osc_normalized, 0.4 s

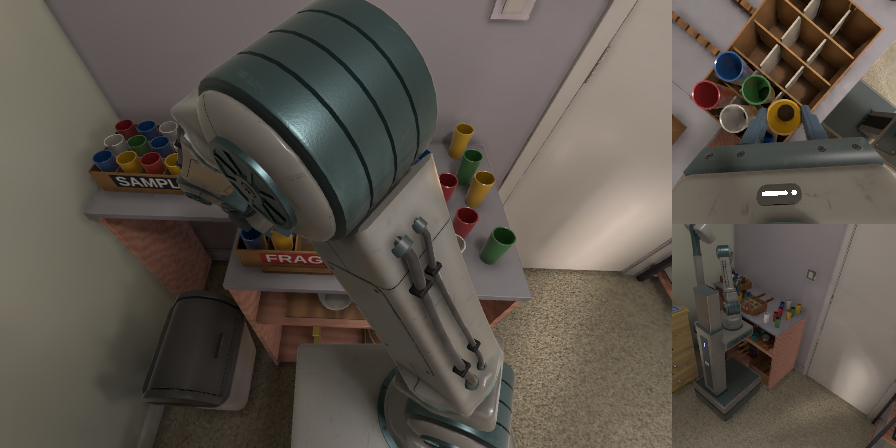R 396 269 132, 28 -30 -91, -74 -68 -1, 48. Base. Head 0 54. Camera -4 150 685, 58 0 -81, 0 -100 0

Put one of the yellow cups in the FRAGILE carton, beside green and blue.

[0.002, 0.000, -0.195, 0.000, 0.000, 0.000, 0.24, 0.000, 0.000, 0.000, 0.000, 0.000]
